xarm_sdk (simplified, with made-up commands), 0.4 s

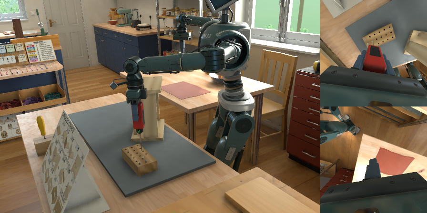R 222 -436 350, 0 0 -100, 88 -47 -1, 0. L 458 431 265, 1 0 -100, -15 -99 0, 42. Base. Camera 328 1536 737, 3 -93 -37, -100 -1 -5
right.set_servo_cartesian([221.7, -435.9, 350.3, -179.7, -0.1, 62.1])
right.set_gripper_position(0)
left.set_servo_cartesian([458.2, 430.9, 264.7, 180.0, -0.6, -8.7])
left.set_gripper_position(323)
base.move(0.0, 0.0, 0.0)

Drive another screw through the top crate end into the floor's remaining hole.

right.set_servo_cartesian([221.5, -436.3, 349.9, -179.7, -0.1, 62.1])
left.set_servo_cartesian([456.0, 438.0, 246.2, 180.1, -0.7, -8.7])
left.set_gripper_position(247)
